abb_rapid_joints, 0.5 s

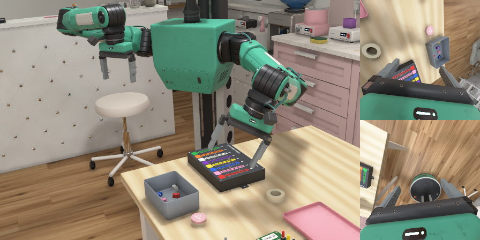R joints 113 16 -92 85 -69 96 -110, 578 -1 1046, 0 0 -100, 0 -100 0, 110. L joints 76 45 -40 49 79 -96 28, 765 507 935, 28 -37 -88, 42 -78 46, 110. Torso joints 497. Camera 1659 914 1414, -79 -50 -36, -51 86 -6
T_ROB_R: MoveAbsJ [112.9,16.0,-91.7,85.0,-68.6,96.5,-110.1], vmax, fine, tool0;
T_ROB_R: g_MoveTo 110.0;
T_ROB_L: MoveAbsJ [75.7,45.1,-40.3,49.4,78.6,-95.6,27.7], vmax, fine, tool0;
T_ROB_L: g_MoveTo 110.0;
Set_torso [497.1];

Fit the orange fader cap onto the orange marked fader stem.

T_ROB_R: MoveAbsJ [112.7,16.0,-91.8,85.3,-68.7,96.2,-109.9], vmax, fine, tool0;
T_ROB_L: MoveAbsJ [86.8,31.1,-56.6,37.5,67.8,-91.7,21.8], vmax, fine, tool0;
Set_torso [500.4];
